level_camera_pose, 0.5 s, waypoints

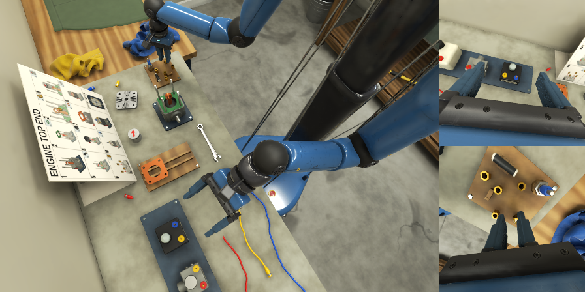R -208 796 758, -1 100 -6, -96 0 29, 22. L -27 603 81, -68 59 -44, -54 0 84, 94. Base. Camera 853, 3 92 40, 100 -3 0
R448699440499600494404500529022 L493651270432559456446500584094 B500500500

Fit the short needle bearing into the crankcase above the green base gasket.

R448699447499600494403501523022
